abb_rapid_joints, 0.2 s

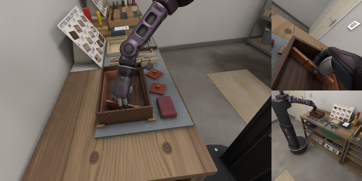R joints 63 57 -101 69 139 -27 -78, 511 -296 919, 6 3 -100, 64 76 6, 7, tips 12 28 105, 20 47 105, 6 47 106, -8 36 47, -18 35 43. Torso joints 831. Base. Camera 576 59 1319, -22 -70 -68, -93 36 -7
MoveAbsJ [63.1,57.0,-101.4,69.1,139.3,-27.1,-77.9], vmax, fine, tool0;
g_MoveTo 6.6;
Set_thumb [12.3,28.0,104.6];
Set_index [20.2,47.0,105.5];
Set_middle [5.9,47.4,106.2];
Set_ring [-8.5,35.9,47.5];
Set_little [-18.2,35.0,42.9];
Set_torso [830.6];
Set_base [0.0,0.0,0.0];

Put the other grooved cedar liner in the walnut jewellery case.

MoveAbsJ [63.0,56.9,-101.3,69.0,139.4,-27.1,-78.0], vmax, fine, tool0;
g_MoveTo 14.5;
Set_thumb [12.4,23.5,104.6];
Set_index [20.2,52.6,105.4];
Set_middle [5.9,53.3,105.5];
Set_ring [-8.6,35.6,47.4];
Set_little [-18.0,35.0,42.8];
